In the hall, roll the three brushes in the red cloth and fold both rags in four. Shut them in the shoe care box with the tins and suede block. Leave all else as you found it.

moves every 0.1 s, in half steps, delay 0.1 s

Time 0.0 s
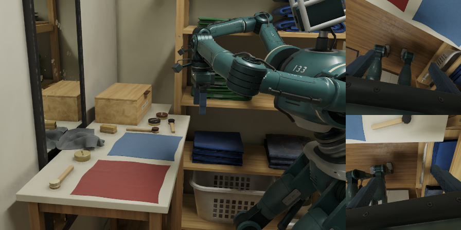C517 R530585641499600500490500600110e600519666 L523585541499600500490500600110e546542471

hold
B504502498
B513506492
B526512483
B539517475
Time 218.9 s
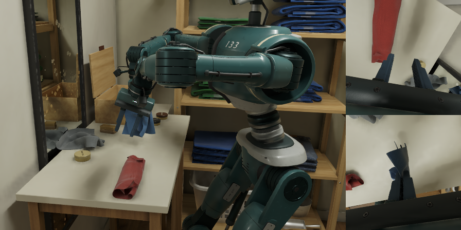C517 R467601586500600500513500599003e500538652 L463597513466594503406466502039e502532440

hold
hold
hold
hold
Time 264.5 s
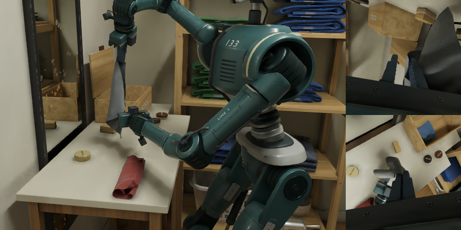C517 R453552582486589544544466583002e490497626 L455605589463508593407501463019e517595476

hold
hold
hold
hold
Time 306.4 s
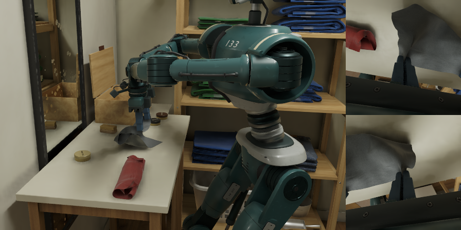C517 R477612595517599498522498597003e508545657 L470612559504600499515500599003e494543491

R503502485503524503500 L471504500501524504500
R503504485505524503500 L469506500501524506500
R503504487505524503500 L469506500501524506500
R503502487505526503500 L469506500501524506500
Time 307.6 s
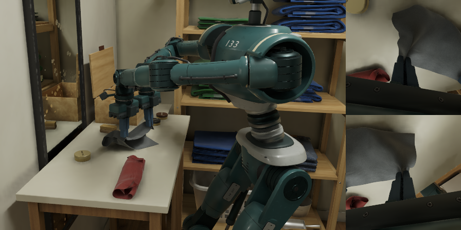C517 R480618585508600499563496577003e503548653 L457619557498600501558501582003e495548494

R507526486501506506500e488506490 L507532486499510496500
R507524486501506506500 L507532484500508498500
R507524486499504506500 L509530484500506500500
R508522488499502506500 L511530485500504500500
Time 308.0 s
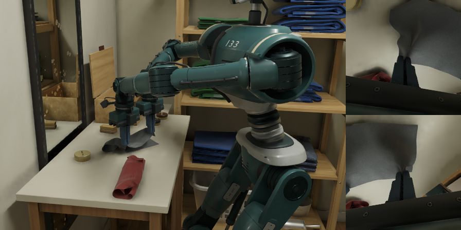C517 R481623582504600499566498575003e501550652 L458626554500600500562500578003e495551492

R508520490 L514530487
R508520490501500504500 L512528487
R504516491501500504500 L508522490500502500500
R503510495501500504500 L507514494
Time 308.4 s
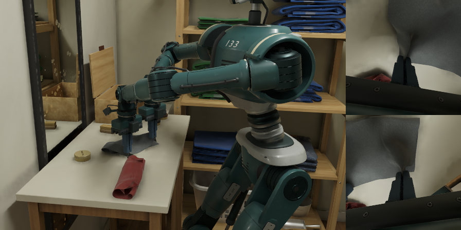C517 R483627580501600500566499575003e499553650 L461632551500600500563500577003e495554489

L503506497
R502502500
L500500500
hold
L500500500
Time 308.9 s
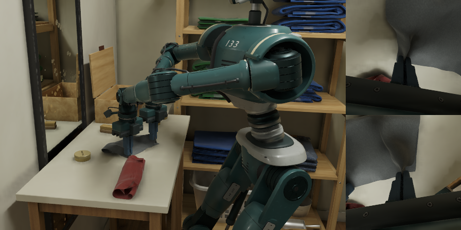C517 R483628580500600500566500575003e499553650 L461633551500600500563500577003e495554488

R498500498 L496500499500502500500
R495502495500502500500 L491500498
R490502492 L489500496500504500500
R490504492500504500500 L487500497500506500500
R490504492 L485500495500506500500
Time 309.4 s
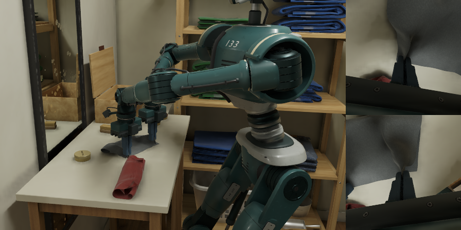C517 R482628579500600500567500574003e498554649 L459633550500600500565500576003e495554489

R490504492500504500500 L483500495500506500500
R490504490498504500500 L485500495500506500500
R490506492498504500500 L487500497
R495510495 L492502500500502500500
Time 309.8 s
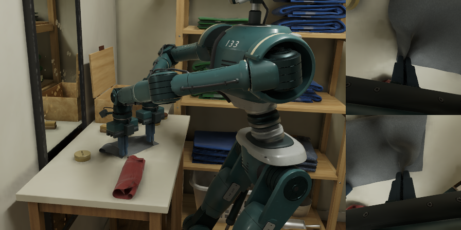C517 R480629577500600499569500572003e496555647 L456633549500600500568500573003e496555490

R498514498 L496504501
R500514500
R500510500 L500502500
R502508500 L500502500
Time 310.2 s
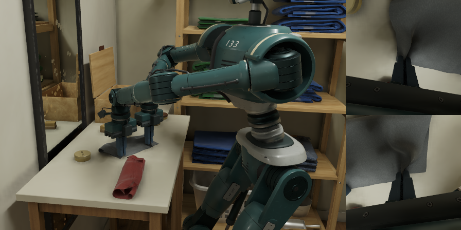C517 R479631577500600499570501572003e496556647 L455633549500600500568500573003e496555491

hold
hold
hold
hold
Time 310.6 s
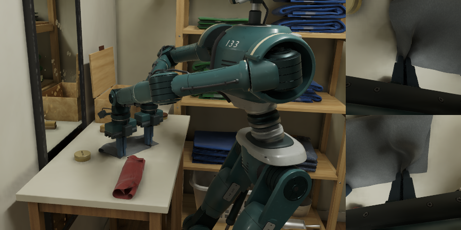C517 R479631577499600499570501572003e496556646 L455633549500600500568500573003e496555491

hold
R500500500500500500500
hold
hold
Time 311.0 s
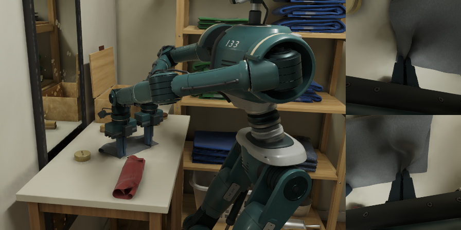C517 R479631577499600499570501572003e496556646 L455633549500600500568500573003e496555491

hold
hold
R500500500
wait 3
R500500500500500500510 L500500500500502500510
hold
hold
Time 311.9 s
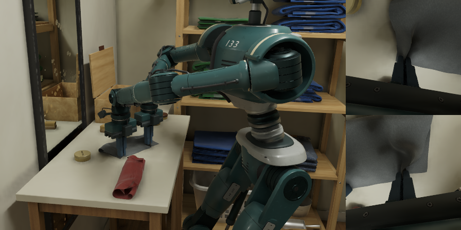C517 R479631577500600499570501572007e496556646 L455633549500600500569500572009e496555491

L500500500500500500497
hold
L500500500500498500503
hold
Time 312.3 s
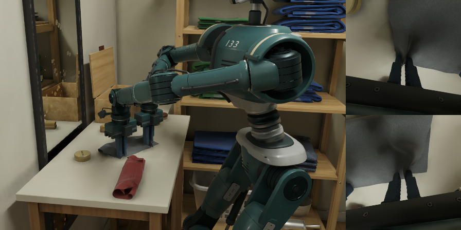C517 R479631577499600499570501572013e496556646 L455633549500600500569500572009e496555491

hold
hold
hold
hold
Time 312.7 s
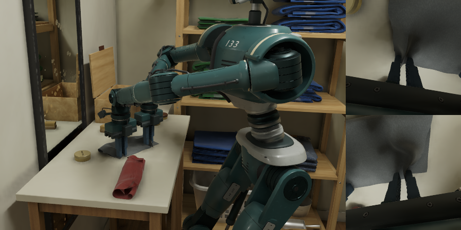C517 R479631577499600499570501572013e496556646 L455633549500600500568500573012e496555491

hold
R502512502 L500502500
R504520501
R504518501
R500508500502500500500
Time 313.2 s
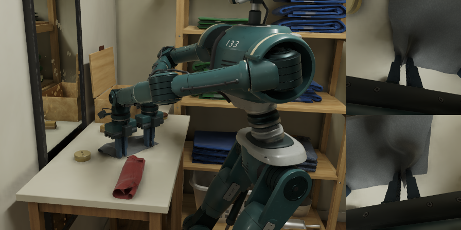C517 R479634577499600499570501572013e496557646 L455633549500600500568500573012e496556491

R500504500502500498497
R500504500500500498509
hold
hold
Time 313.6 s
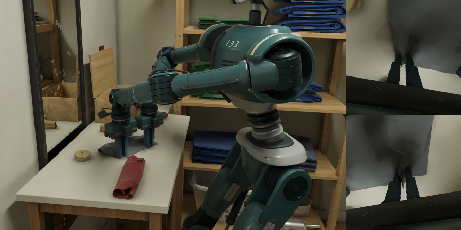C517 R479634577500600500570500572012e496557646 L455633549500600500568500573012e496556491

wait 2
R500502502
L500502500
hold
L500502500
L500502500
L500504500
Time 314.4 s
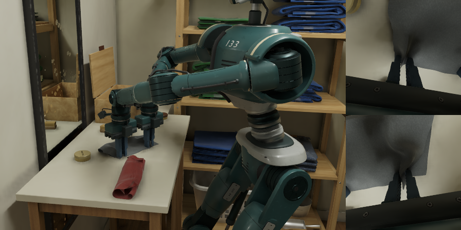C517 R479634577500600499570500572012e496557646 L455634549500600500568500573012e496556491

hold
L500502500
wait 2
R500502502500500500505 L498502500500500500504
R503502503 L498502498
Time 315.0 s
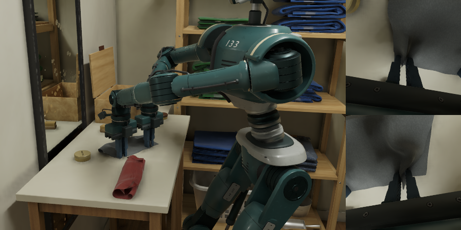C517 R479634577500600499570500572014e496557646 L455634549500600500568500573015e496556491

R503502503502500500506 L497500497500500500506
R505502505 L495500495
R505502503500500500504 L495502497500500500504
R505502505 L497502497
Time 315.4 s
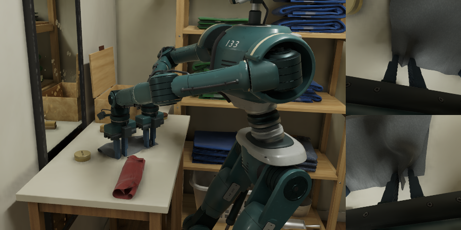C517 R480634577500600500570500572024e496557647 L454634549500600500568500573025e496556491

R503502503500500500505 L497502497500500500504
R503502505 L495502495
R503502503500500500504 L495502497500500500505
R505502503 L495502497
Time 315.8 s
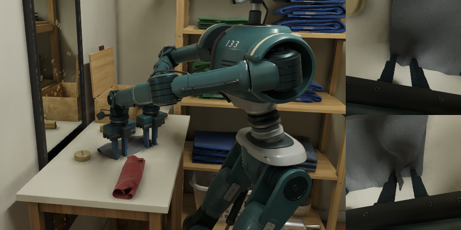C517 R481634578500600500570500572033e497557647 L454634548500600500569500573034e496556491

R505502503500500500504 L497502497500500498504
R503502505 L497502495
R503502505500500500505 L497502497500500500504
R503502503 L495502497
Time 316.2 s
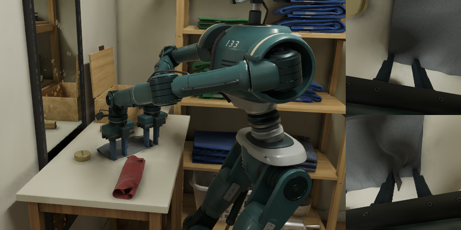C517 R481634579499600499570501572042e498556648 L453634547500600500569500573041e496556490

R503502503502500498504 L495502495500500500505
R503502503
R503502503500500500504 L497502497500500500504
R505502505 L495502495
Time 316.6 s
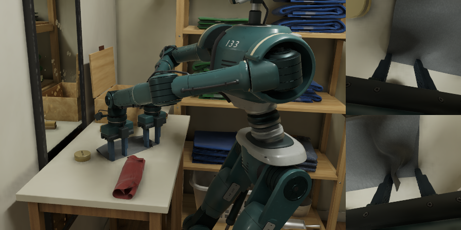C517 R482634580500600500570500572050e499556649 L453634547500600500569500573050e496556490

hold
hold
hold
R500494500
R498484500
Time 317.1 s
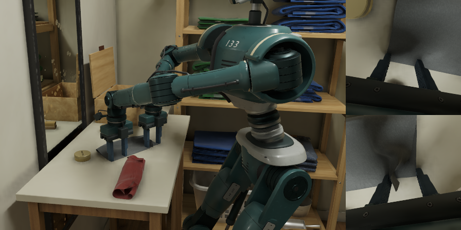C517 R482634580500600500570501572050e499556649 L452634546500600500569500573050e496556490

R496474499
R494468499
R494466501
R493466504
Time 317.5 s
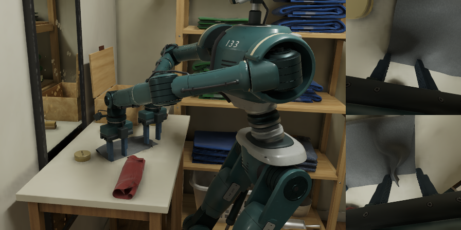C517 R482628580500600500570501572050e500554650 L452634546500600500569500573050e496556490

R493472506
R493478506
hold
hold
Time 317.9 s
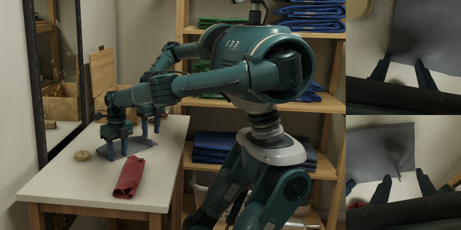C517 R480623581500600500570501572050e501552651 L452634546500600500569500573050e496556490

hold
R484500499
R469500500500500500490
R465502501
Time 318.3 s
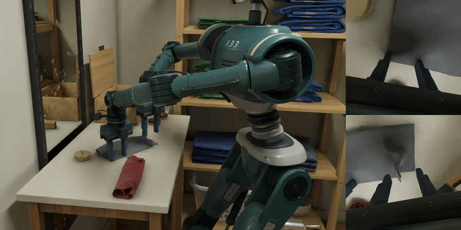C517 R478623581500600500570500572050e500552651 L452634546500600500569500573050e496556490

R470506504500500500491
R482510502
R494516499
R500522500
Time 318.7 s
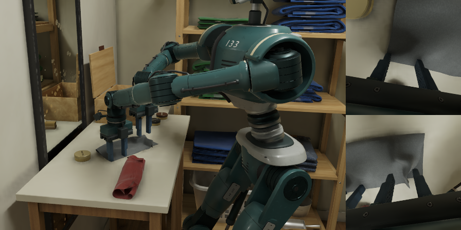C517 R473624582500600500570500572038e499553650 L452634546500600500569500573050e496556490

R500524502500500500505
R502524502
R504522501500500500503
R504522501
